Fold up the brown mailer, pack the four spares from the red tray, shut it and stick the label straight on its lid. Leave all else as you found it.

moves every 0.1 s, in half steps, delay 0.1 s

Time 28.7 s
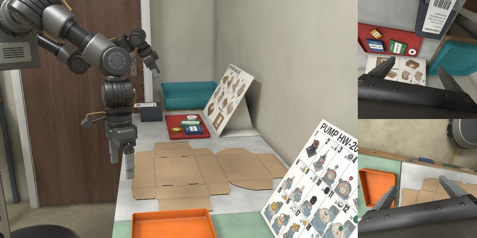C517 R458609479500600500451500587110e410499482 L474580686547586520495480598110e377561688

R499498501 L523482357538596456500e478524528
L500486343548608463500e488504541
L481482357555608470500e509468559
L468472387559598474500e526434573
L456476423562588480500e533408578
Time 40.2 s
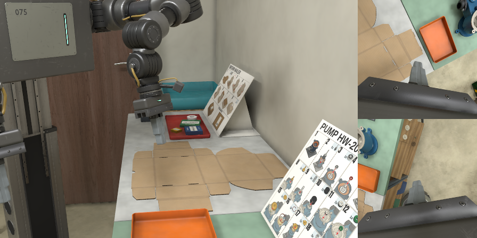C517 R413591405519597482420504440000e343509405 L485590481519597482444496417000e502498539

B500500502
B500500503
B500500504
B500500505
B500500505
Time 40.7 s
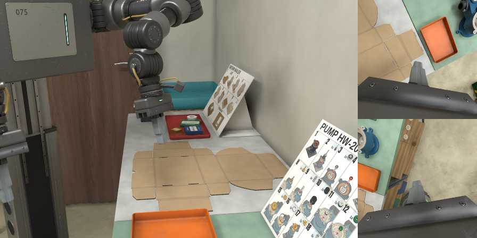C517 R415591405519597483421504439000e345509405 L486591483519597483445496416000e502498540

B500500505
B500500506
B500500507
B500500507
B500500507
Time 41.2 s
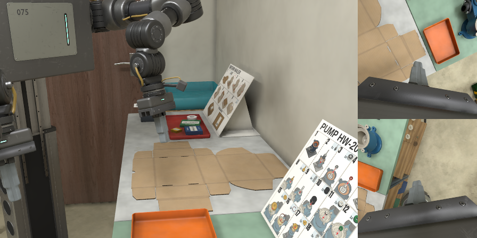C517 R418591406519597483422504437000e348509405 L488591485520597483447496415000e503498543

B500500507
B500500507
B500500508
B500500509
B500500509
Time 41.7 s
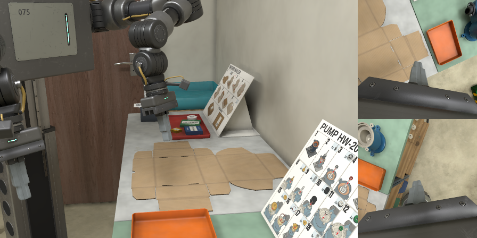C517 R423591408520597483424505435000e352509404 L490591489520597484450496414000e503498547

B500500508
B500500508
B500500509
B500500509
B500500509
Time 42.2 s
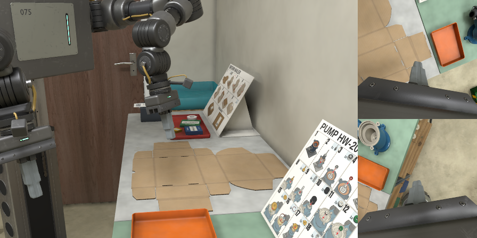C517 R428591409520597484426505432000e357509404 L492591493521597484452496412000e504498551

B500500509
B500500509
B500500509
B500500509
B500500509
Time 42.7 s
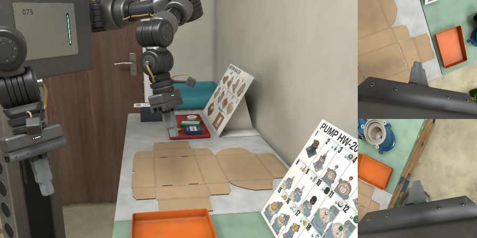C517 R433591412521597485429504430000e362509403 L494591497521597485456496411000e504498556

B500500508
B500500508
B500500508
B500500507
B500500507
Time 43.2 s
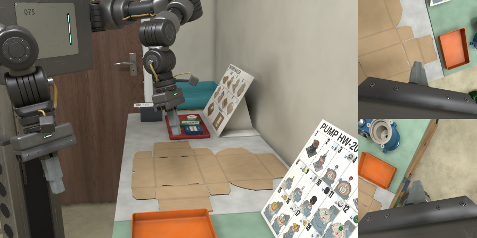C517 R437591414521597485431504428000e367509403 L496591501522597486458496409000e504498560

B500500507
B500500506
B500500505
B500500505
B500500505
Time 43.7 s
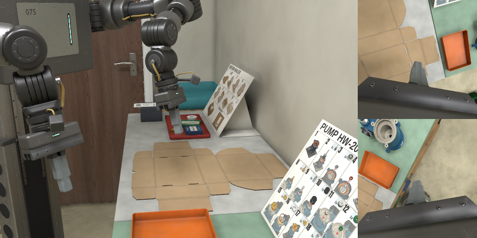C517 R440591415522597486432504426000e371509403 L497591503522597486460496408000e504498563

B500500504
B500500504
B500500503
B500500502
B500500502
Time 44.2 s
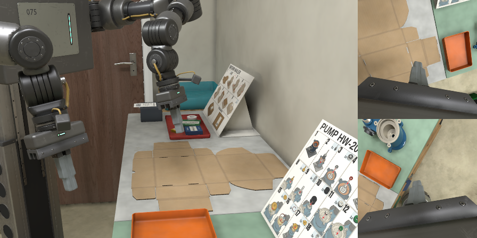C517 R443591416522597486434504425000e374509403 L498591505522597486462496408000e504498566

hold
hold
B500500504
B500500513
B500500526
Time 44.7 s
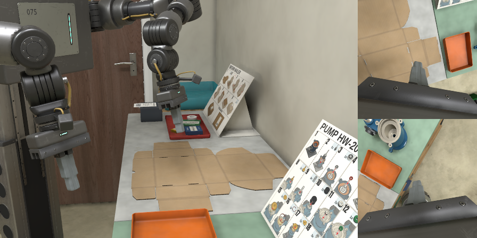C517 R444591417522597487435505425000e375509403 L499591507522597487463496407000e504498567

R503500503 L501500504 B500500538
R504498504 L503500506 B500500550
R504498504 B500500560
L501500504 B500500567
R500500503 B500500571
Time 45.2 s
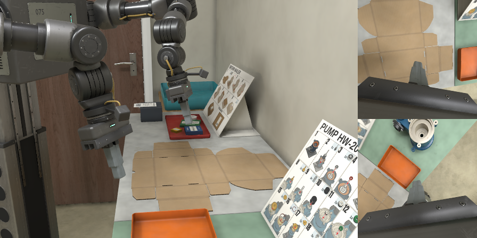C517 R468591433524597491449505414000e399509406 L506591531524597491480496402000e501498588

B500500576
B500500576
L499500501500498500500 B500500575
B500500570
B500500564
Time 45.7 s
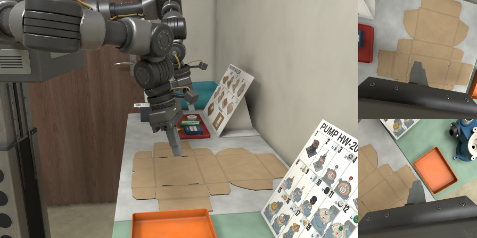C517 R500591466526597498475504403000e440509421 L509591571526597498508496400000e488498623

B500500555
L500498497 B500500546
B500500535
R500500497 L500500497 B500500522
R499500496 L500500497 B500500509
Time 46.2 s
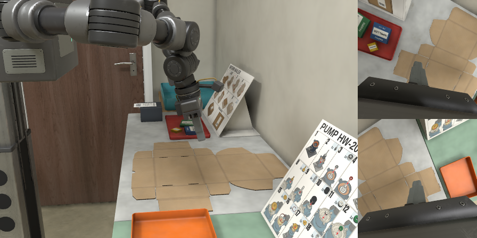C517 R514591490526597502492504400000e466509437 L505591595526597503526496403000e474498645

R497500494 L500500494500502500500
hold
hold
hold
hold
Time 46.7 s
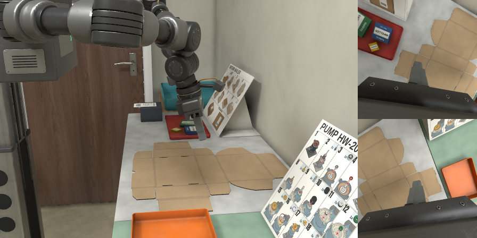C517 R514591490526597503493505400000e468509438 L504591595526597503526496403000e472498646

hold
hold
hold
R500504500 L500504500
R500518500e500518500 L500518500e500518500
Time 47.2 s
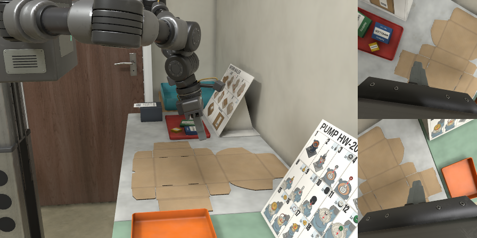C517 R514591490526597503493505400000e468509438 L505591595526597503526496403000e472498646

R500534500e500536500 L500536500e500536500
R500546500e500546500 L500546500e500546500
R501548501e500546500 L500548500e500546500
R500546500e500546500 L500546500e500544500
R500532500e500536500 L500532500e499536501
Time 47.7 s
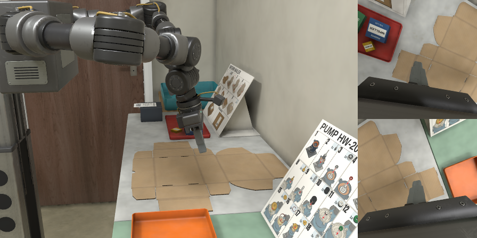C517 R514601491526597502493504400000e468518438 L504601595526597503526496403000e472507646

R500516500 L499514501
R499502501 L499502501
hold
hold
hold
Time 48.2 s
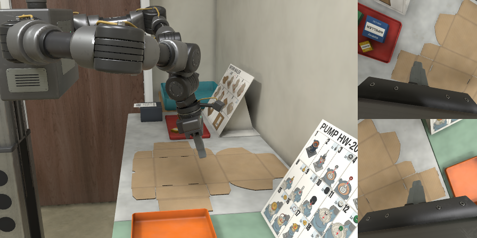C517 R514604491526597502493504400000e468522438 L504604595526597502526496403000e472512646

R520536500499494510500 L517536503499506510500
R537568500496486518500 L534570503500512520500
R547584501496482524500 L545586505500514525500
R548586502496482524500 L545584505499514524500
R544584501495484523500 L540582505499514521500
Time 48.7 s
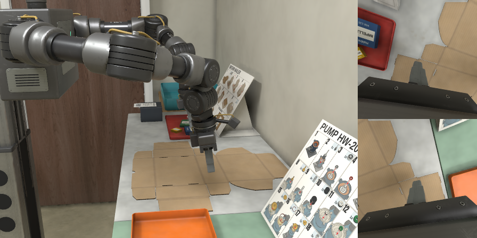C517 R522618491512599502502502400000e473528446 L511618596512599501518499402000e473520642

R535578501496486518500 L531578503499512518500
R521566504497492511500 L520568500500508511500
R510558504499496504500 L510556496
R503536503 L501534496500502500500
R500516503 L500516497
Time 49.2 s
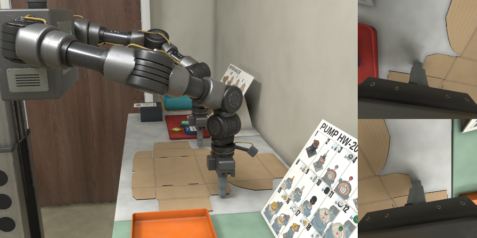C517 R528637491499600500511500401000e481538466 L517636596500600500511500401000e474535627

R499506504499500499500 L501506499
R499506504 L500506497
R499508504 L500508497
hold
hold
R499508507 L501508496
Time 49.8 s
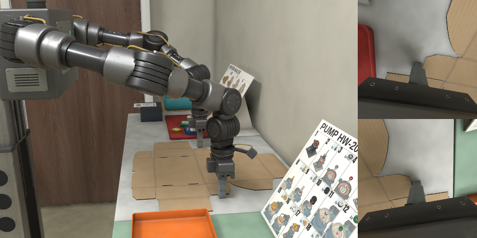C517 R529637491500600499511499401000e481540467 L517637596500600500510500401000e474537626

R497506509 L501506493
R497506511 L501504490
R499504513 L501504487
L500502489
R499500507 L500500492
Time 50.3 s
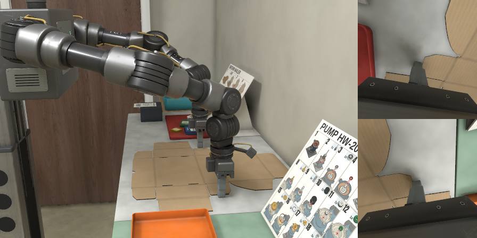C517 R528637493500600499511499401000e481540468 L517637595500600500510500401000e474537625

R500490506 L501490496
R500480506 L501478496
R500470508 L501470493
R499466510 L500468489
R497464514 L501466484
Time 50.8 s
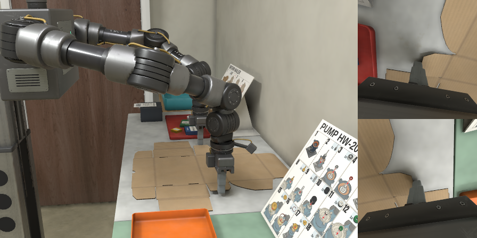C517 R528633493500600499511499401000e481538467 L518633594500600501510501401000e474535625

R499466518 L501466482
R497468523 L501466476
R497468528 L501468473
R496472533 L503472469
R497474537e507476516 L504476465
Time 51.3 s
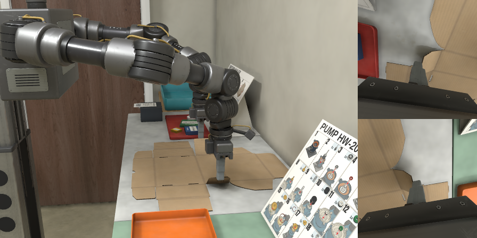C517 R528624498500600499510499401000e482533466 L518625589500600501510501401000e475529624

R496480544504500501500e509472520 L504478456497500500500
R495486548508500500500e509480514 L505484449492500500500
R495494557516500501500e503500506 L507494442484500499500
R493498561521500501500e497508497 L509500439479500496500
R492512562525500503500e497522497 L507512439476500496500
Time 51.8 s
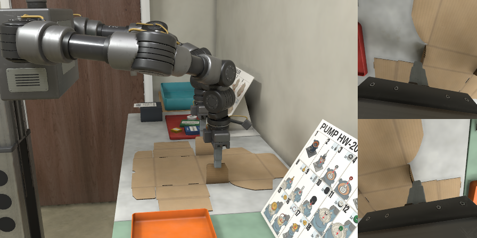C517 R527620510499600507510507401000e483528470 L519620577500600493510493401000e474527617

R493522561525500503500 L507522439475500497500
R493536555521500504500 L505536443477500497500
R496544547517500503500 L505544452483500497500
R496548535 L504546465
R497544525 L503544475497500500500
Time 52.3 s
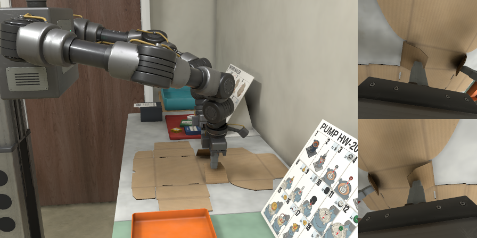C517 R525628524497597525510525404000e483536472 L521628563502597475510475404000e473535615

R499534516 L501536484
R497526509 L501526493
R499516504 L500516497
R499510501 L501510499
R499510501
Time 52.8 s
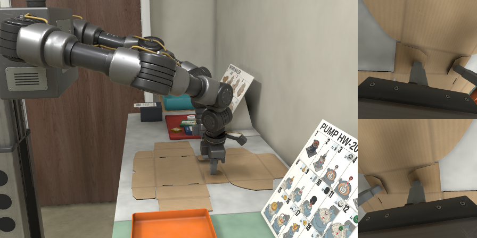C517 R525635527498597525510525404000e483541476 L521635560503597475510474404000e471542607

hold
hold
R496470490497498500500 L496470510504500501500
R493430479492498500500 L490430521507500501500
R491404469490500499500 L486404528511500500500
R481404465489500500500 L473404533513500501500
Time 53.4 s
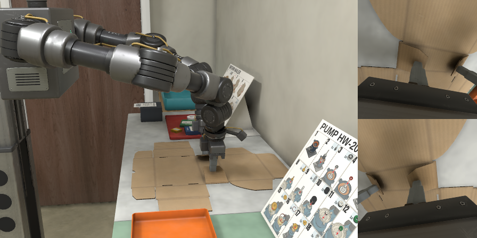C517 R524628525498597523511523403000e483537472 L521629562502597477510477403000e473536612

R460432452487500499500 L449432540513500501500e510434561
R440466438487500499500 L428464547511500503500e506458576
R427492431489500500500e475482428 L414490550511500503500e502478575
R425500434489500500500e473474437 L411500547511500503500e496488564
R419512434489500500500e471482441 L406510547511500503500e496504555
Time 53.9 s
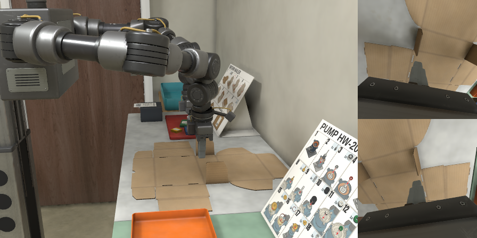C517 R513614512499599512511512401000e479526457 L506614572502599488510488401000e475523629

R418520438492500500500 L404518543510500501500e496510544
R418530444493500501500 L407530537509500503500
R422536448493500501500 L411538533506500503500
R420542450494500500500 L411542530506500503500
R422540451494500500500 L411540530504500501500
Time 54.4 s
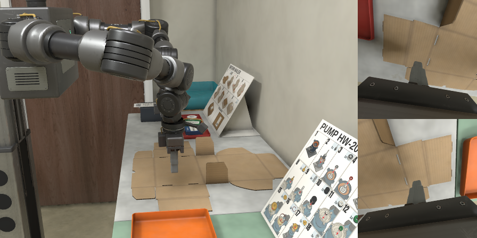C517 R491620496500600504511504401000e470527443 L482620583501600496511496401000e474526641

R420542452494500500500 L411542530504500501500
R425544457 L417544527504500501500
R449552472497500500500 L445552516504500501500
R479552490 L477552503
R496538501 L496538499
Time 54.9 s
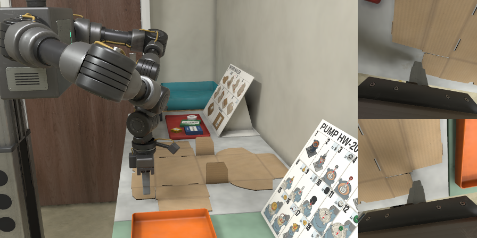C517 R472632485500600500511500401000e461535433 L461632590500600499511499401000e472537644

R500518503 L499518499
R499506504 L499508499
R497504503 L499506496
R499504507 L500504492
R499504510 L501504487
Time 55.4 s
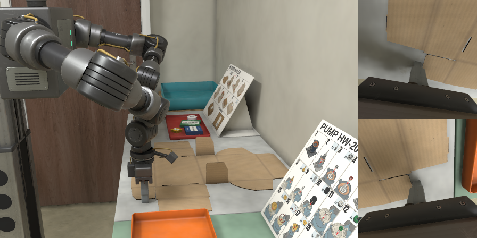C517 R472637486500600500511500401000e461538434 L461637590500600500511500401000e471542643

R499502513 L501502487
R500500508 L501500490
R500490506 L501490496
R500480506 L501478496
R500470508e509476503 L501470493
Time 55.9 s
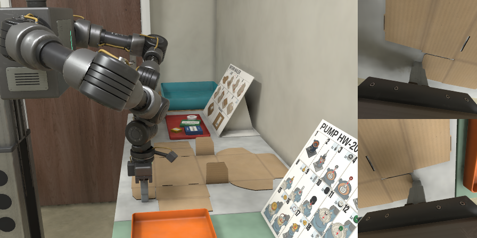C517 R472637487500600499511499401000e462538435 L461637588500600501511501401000e471541641

R499466510 L500468489e508470491
R497466514 L501466487
R499466518 L503466483
R497468523 L503468477e508462477
R499468527 L503468475e508456469
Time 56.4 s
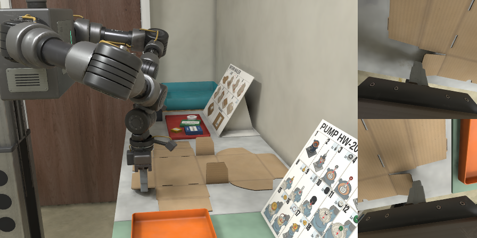C517 R471629489500600499511499401000e464533436 L461629586500600501511501401000e473534639

R497472531 L504470467e507462467
R496476535 L504474465e505472469
R496480541504500501500e521486527 L505480458496500499500
R496484550507500501500e521486524 L505486452493500499500
R495490557516500501500e510498515 L507492442484500499500
